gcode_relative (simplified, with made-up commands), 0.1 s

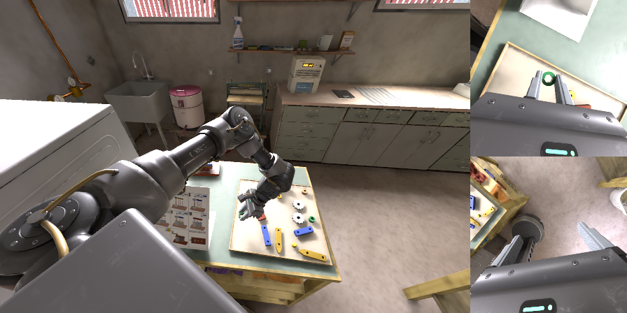R 450 -468 1202, 0 0 -100, 0 -100 0, 110. L 438 233 878, -32 35 -88, 75 67 0, 25. Base. Head 35 41. Camera 119 48 1546, 61 43 -66, 57 -82 0

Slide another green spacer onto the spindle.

T2 G91 G1 X12.5 Y18.6 Z8.0 A-0.3 B-0.1 C-3.7 S0.3
